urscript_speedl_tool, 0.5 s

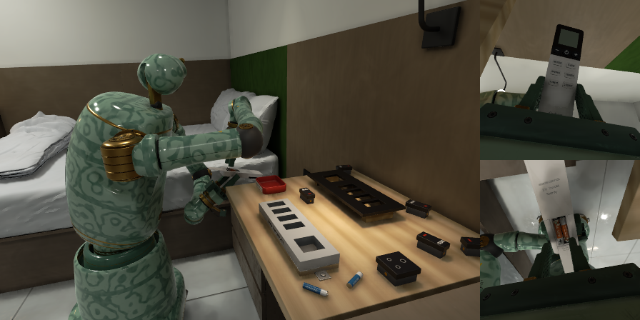R -55 333 990, -24 97 -7, 34 2 -94, 30. L -43 386 987, 75 -59 29, -36 0 93, 51. Base. Camera 718, -1 31 95, 100 5 0

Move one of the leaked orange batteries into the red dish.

speedl(in_tool([0.001, 0.002, 0.021, -0.01, 0.00, -0.01]), a=5) # right
rq_move(184) # right
speedl(in_tool([0.000, 0.000, 0.000, 0.00, 0.00, 0.00]), a=5) # left
rq_move(160) # left
set_base([0.000, 0.000, 0.000])
